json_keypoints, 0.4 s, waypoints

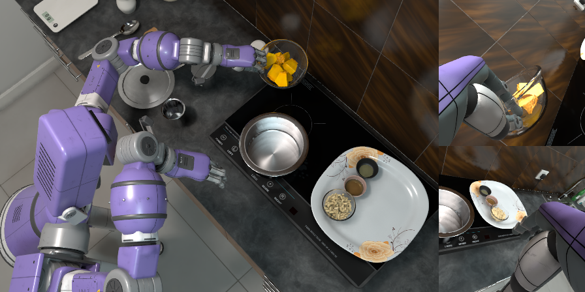R 414 75 412, 0 0 -100, 100 0 0, 96, tips 15 -12 123, 21 106 124, 4 106 125, -13 107 122. L 551 467 260, 53 18 -83, -85 10 -52, 0, tips 15 -39 123, 21 -53 125, 4 -51 124, -13 -55 121. Camera 578 -305 1534, -10 37 -92, 100 6 -8
{"right": {"points": [413.6, 74.8, 532.3, 355.6, 74.8, 412.3, 471.6, 74.8, 412.3], "thumb": [14.9, -12.0, 123.1], "index": [21.1, 105.6, 124.2], "middle": [3.9, 106.3, 125.3], "ring": [-12.6, 106.7, 121.6]}, "left": {"points": [487.2, 445.2, 358.9, 542.7, 468.2, 254.6, 559.6, 466.2, 265.0], "thumb": [15.2, -38.6, 123.4], "index": [20.9, -53.0, 125.5], "middle": [3.5, -51.3, 124.4], "ring": [-12.7, -55.1, 121.2]}}

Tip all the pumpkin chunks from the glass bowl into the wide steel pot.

{"right": {"points": [413.1, 74.6, 532.4, 355.2, 74.5, 412.4, 471.2, 74.6, 412.5]}, "left": {"points": [477.6, 382.9, 363.0, 533.6, 426.2, 265.6, 550.5, 419.4, 274.3], "thumb": [16.9, -68.8, 108.4], "index": [19.1, -31.8, 115.2], "middle": [4.4, -43.8, 120.0], "ring": [-11.7, -50.4, 119.5]}}
